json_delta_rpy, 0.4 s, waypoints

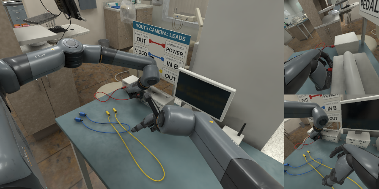R 461 -25 137, -33 60 -72, 94 18 -28, 45, tips 17 3 124, 27 85 125, 6 44 75, -13 40 67. L 651 223 33, 25 5 -97, 47 -88 7, 0, tips 12 -36 106, 25 -58 110, 6 -45 63, -14 -43 56. Base. Camera 161 -329 586, 56 58 -59, 74 -67 3

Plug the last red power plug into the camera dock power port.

{"right": {"position": {"x": -27.5, "y": 100.7, "z": -15.6}, "rotation": {"roll": 0.0, "pitch": 0.0, "yaw": -0.2}, "grip": 0.26, "thumb": {"thumb_x": -0.5, "thumb_y": 12.2, "thumb_z": -0.5}, "index": {"index_x": -1.8, "index_y": -17.7, "index_z": 0.0}, "middle": {"middle_x": 0.0, "middle_y": -0.7, "middle_z": 0.5}, "ring": {"ring_x": 0.2, "ring_y": 0.0, "ring_z": -0.1}}, "left": {"position": {"x": -26.3, "y": 18.4, "z": 36.5}, "rotation": {"roll": 0.1, "pitch": -0.3, "yaw": 0.3}, "grip": 0.10, "thumb": {"thumb_x": 3.6, "thumb_y": 7.9, "thumb_z": 1.2}, "index": {"index_x": 1.0, "index_y": -8.4, "index_z": -1.0}, "middle": {"middle_x": 0.0, "middle_y": 2.2, "middle_z": 8.3}, "ring": {"ring_x": 0.0, "ring_y": 2.7, "ring_z": 7.0}}, "base": {"forward": 0.1, "left": 0.0, "turn_left": 0.0}}
